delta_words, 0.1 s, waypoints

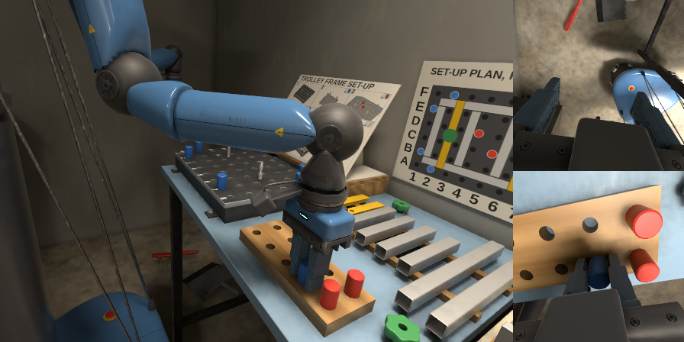R 104 291 352, 0 100 0, 50 0 -86, 28. L -350 199 1250, 0 100 0, 55 0 -83, 94. Base. Camera 331, 3 34 94, 100 -9 0

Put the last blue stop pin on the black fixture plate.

R right 0 tipaway 0 close 15 L right 0 B500500500
